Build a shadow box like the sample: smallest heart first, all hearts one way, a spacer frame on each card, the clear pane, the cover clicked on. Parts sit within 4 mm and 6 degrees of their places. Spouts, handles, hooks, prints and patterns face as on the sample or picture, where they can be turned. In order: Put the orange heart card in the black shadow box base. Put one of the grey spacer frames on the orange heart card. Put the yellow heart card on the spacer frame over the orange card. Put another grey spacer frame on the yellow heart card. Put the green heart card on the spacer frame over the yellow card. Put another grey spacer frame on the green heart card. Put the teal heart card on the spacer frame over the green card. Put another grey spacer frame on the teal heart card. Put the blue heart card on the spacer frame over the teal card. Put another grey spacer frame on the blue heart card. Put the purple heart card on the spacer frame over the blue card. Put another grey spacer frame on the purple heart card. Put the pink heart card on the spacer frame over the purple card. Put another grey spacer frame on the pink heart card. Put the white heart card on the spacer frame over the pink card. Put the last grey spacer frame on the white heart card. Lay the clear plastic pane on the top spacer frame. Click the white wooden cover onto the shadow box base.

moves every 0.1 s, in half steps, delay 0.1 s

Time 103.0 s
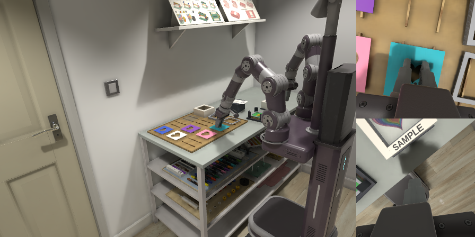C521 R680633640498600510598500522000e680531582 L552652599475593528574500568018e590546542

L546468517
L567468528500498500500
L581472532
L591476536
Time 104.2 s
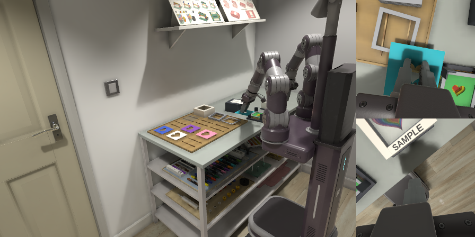C521 R680633640498600510598500522000e680531582 L600638619473592527571501570018e612545547

L586496533501500498500
L567498525
L546498517
L529498511501500498500
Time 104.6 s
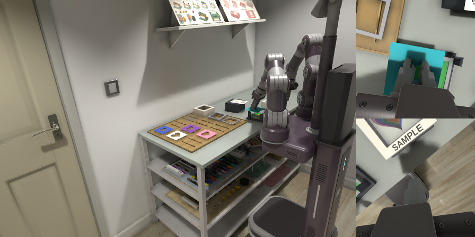C521 R680633640498600510598500522000e680531582 L618637626473592527571501570018e620549552

L517498506
L508500503
hold
hold
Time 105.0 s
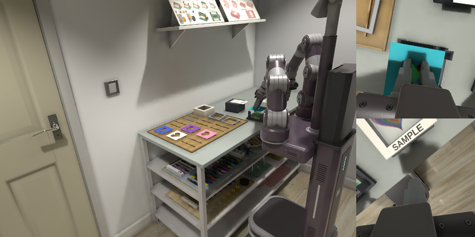C521 R680633640498600510598500522000e680531581 L622637628473592527571500571018e622550554

hold
L509502508
L518506516
L520516517498498499500
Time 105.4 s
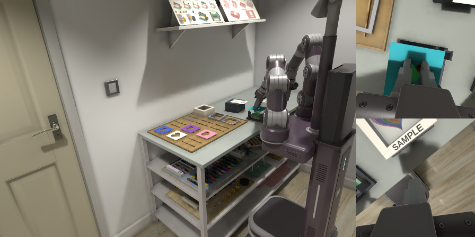C521 R680633640498600510598500522000e680531581 L623637629473593527571500570018e622551555

L514526511
L507532504
L502534501
L499534497
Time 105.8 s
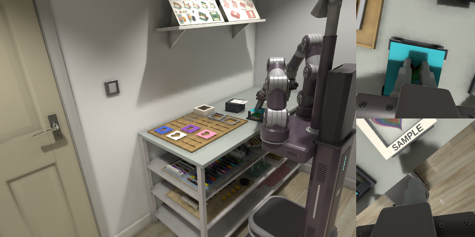C521 R680633640498600510598500522000e680531581 L626643632473593526570500571018e624556560

L499532497
L499522497
L498512499
hold
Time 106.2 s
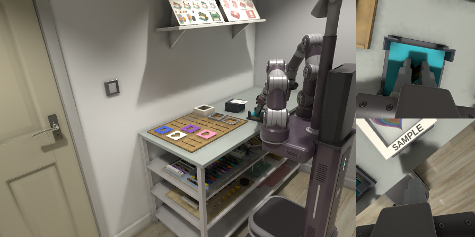C521 R680633640498600510598500522000e680531581 L626649632473593526570500571018e625558561

L499500497
hold
hold
hold
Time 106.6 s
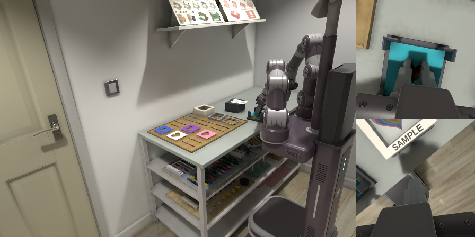C521 R680633640498600510598500522000e680531581 L626649632473593526570500571018e625558561

L498498499500500500494
hold
hold
hold
